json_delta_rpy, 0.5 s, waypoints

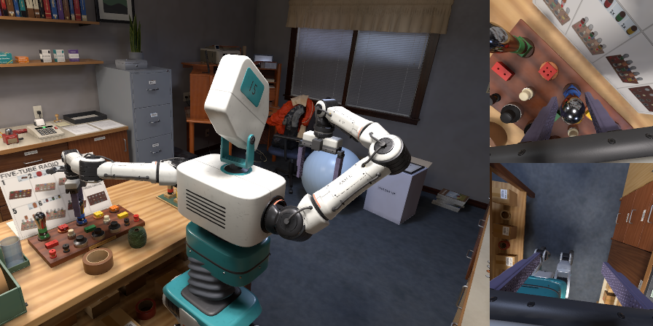R 340 -151 406, 0 0 -100, 0 -100 0, 128. L -123 751 99, 0 0 -100, 61 79 0, 57. Base. Camera -658 -615 884, 73 58 -37, 64 -77 5

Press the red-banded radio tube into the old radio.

{"right": {"position": {"x": 0.1, "y": 0.4, "z": -0.2}}, "left": {"position": {"x": 16.2, "y": -0.9, "z": 99.7}, "rotation": {"roll": -0.1, "pitch": 0.0, "yaw": -0.1}}, "base": {"forward": 0.1, "left": 0.0, "turn_left": 0.0}}
